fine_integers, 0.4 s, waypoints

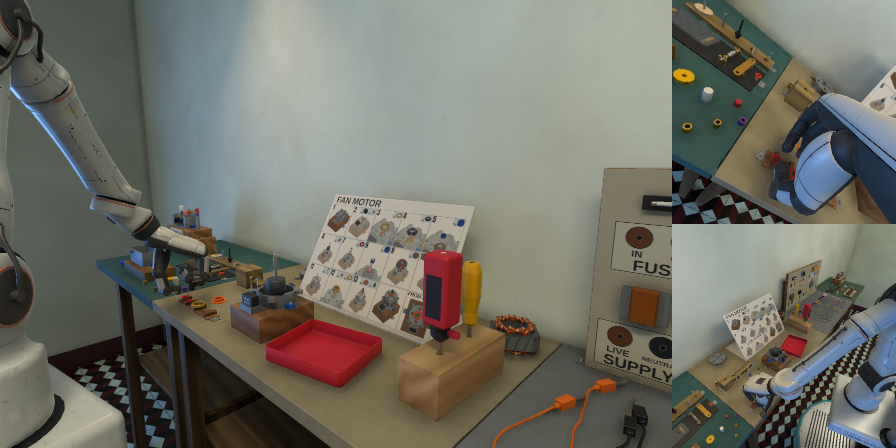R 521 239 24, 3 -1 -100, 98 -21 3, 6, tips 24 47 154, 25 87 157, 9 62 105, -14 57 94, -30 55 84. Base. Camera -56 -627 366, 81 56 -17, 57 -82 -1
52084,23905,2430,24282,19546,325,554,2421,4722,15431,2521,8659,15697,915,6151,10491,-1364,5716,9379,-3026,5537,8416,0,0,0

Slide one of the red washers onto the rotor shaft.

52309,24190,1008,24272,19535,334,574,2423,4722,15431,2505,8701,15676,910,6167,10519,-1367,5719,9352,-3002,5537,8417,3,16,-1
